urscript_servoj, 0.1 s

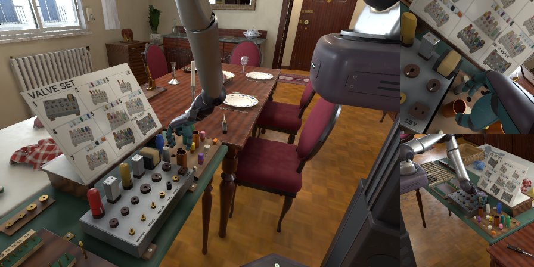R joints -16 88 -30 99 -22 -46 45, 516 -67 123, 0 0 -100, 100 0 0, 43, tips 15 18 125, 24 76 126, 6 76 125, -10 40 66, -21 39 60. Torso joints 964. Base. Camera 183 541 558, 34 -81 -49, -92 -40 2
servoj([-0.2708, 1.5309, -0.5155, 1.7321, -0.3766, -0.8041, 0.7786])
rq_move(140)
set_thumb([0.015, 0.018, 0.125])
set_index([0.024, 0.076, 0.126])
set_middle([0.006, 0.076, 0.125])
set_ring([-0.010, 0.040, 0.066])
set_little([-0.021, 0.039, 0.060])
set_torso([0.964])
set_base([0.000, 0.000, 0.0000])

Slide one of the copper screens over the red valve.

servoj([-0.2537, 1.5625, -0.5146, 1.7079, -0.3719, -0.8158, 0.7710])
set_middle([0.005, 0.076, 0.125])
set_ring([-0.010, 0.040, 0.065])
